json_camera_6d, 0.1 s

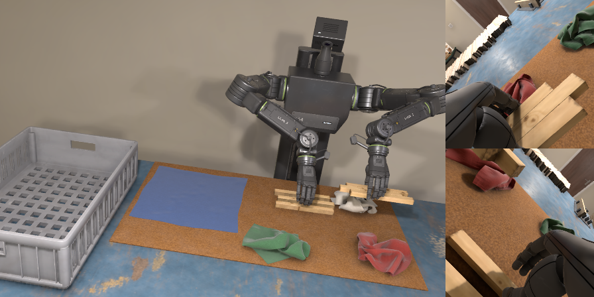R 286 174 1538, -10 91 41, 2 41 -91, 24, tips 13 21 105, 17 57 106, 3 58 105, -11 58 102, -23 60 92. L 471 135 1462, -10 90 42, 11 -41 91, 56, tips 13 -7 105, 17 -76 108, 3 -74 106, -10 -74 102, -23 -75 92. Base. Camera 807, 10 -90 -41
{"right": {"position": [0.286, 0.174, 1.538], "rotation": [0.995, 0.086, 0.056, 0.016, 0.413, -0.910], "gripper": 0.024, "thumb": [0.013, 0.021, 0.105], "index": [0.017, 0.057, 0.106], "middle": [0.003, 0.058, 0.105], "ring": [-0.011, 0.058, 0.102], "little": [-0.023, 0.060, 0.092]}, "left": {"position": [0.471, 0.135, 1.462], "rotation": [-0.988, -0.139, 0.063, 0.115, -0.408, 0.906], "gripper": 0.056, "thumb": [0.013, -0.007, 0.105], "index": [0.017, -0.076, 0.108], "middle": [0.003, -0.074, 0.106], "ring": [-0.010, -0.074, 0.102], "little": [-0.023, -0.075, 0.092]}, "base": [0.000, 0.000, 0.000]}

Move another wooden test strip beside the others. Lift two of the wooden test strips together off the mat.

{"right": {"position": [0.292, 0.150, 1.547], "rotation": [0.994, 0.104, 0.017, -0.028, 0.410, -0.912], "gripper": 0.024, "thumb": [0.013, 0.020, 0.104], "index": [0.017, 0.057, 0.106], "middle": [0.003, 0.058, 0.105], "ring": [-0.011, 0.058, 0.102], "little": [-0.023, 0.060, 0.092]}, "left": {"position": [0.471, 0.135, 1.462], "rotation": [-0.989, -0.137, 0.063, 0.115, -0.407, 0.906], "gripper": 0.041, "thumb": [0.013, -0.031, 0.102], "index": [0.016, -0.072, 0.108], "middle": [0.004, -0.060, 0.103], "ring": [-0.009, -0.069, 0.102], "little": [-0.023, -0.075, 0.091]}, "base": [0.000, 0.000, 0.000]}
